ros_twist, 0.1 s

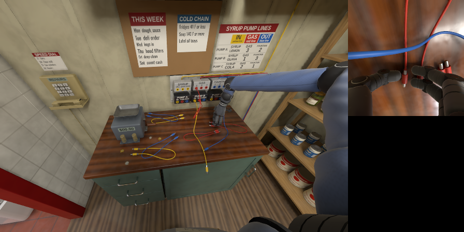R 805 -452 912, -3 15 -99, -96 26 7, 21, tips 0 -22 159, 15 21 160, -15 21 160. Base. Camera 141 -19 1606, 75 -10 -65, -13 -99 0

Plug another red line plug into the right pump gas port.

twist: {linear: {x: 0.015, y: 0.001, z: -0.013}, angular: {x: 0.00, y: 0.00, z: 0.00}}
gripper: {position: 0.021}
thumb: {thumb_x: 0.000, thumb_y: 0.000, thumb_z: 0.000}
index: {index_x: 0.000, index_y: 0.000, index_z: 0.000}
middle: {middle_x: 0.000, middle_y: 0.000, middle_z: 0.000}
cmd_vel: {linear: {x: 0.000, y: 0.000}, angular: {z: 0.00}}
